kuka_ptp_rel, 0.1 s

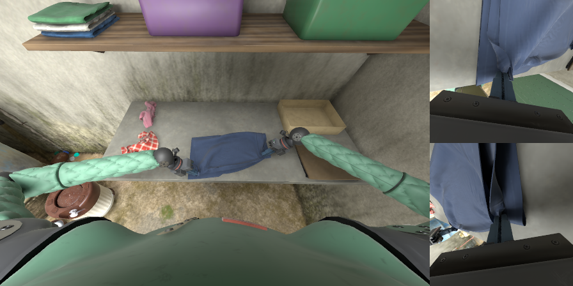R joints 14 63 -41 116 85 -60 -148, 553 -291 849, 0 57 -82, -1 -82 -57, 3. L joints 35 59 -78 131 59 -49 -113, 436 107 849, 0 -57 -82, 0 -82 57, 2. Torso joints 824. Base. Head 0 55. Camera 131 -1 1572, 57 0 -82, 0 -100 0

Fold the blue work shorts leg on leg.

R: GRIP(0.0)
L: GRIP(0.4)
